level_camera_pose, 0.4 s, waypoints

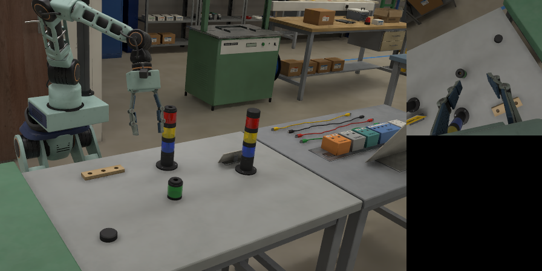R -131 555 1356, 17 92 -35, -91 1 -42, 72. Camera 787, 3 39 92, 100 -8 0
R467639589517592465409501458072

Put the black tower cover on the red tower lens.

R458654556520592466413501451072
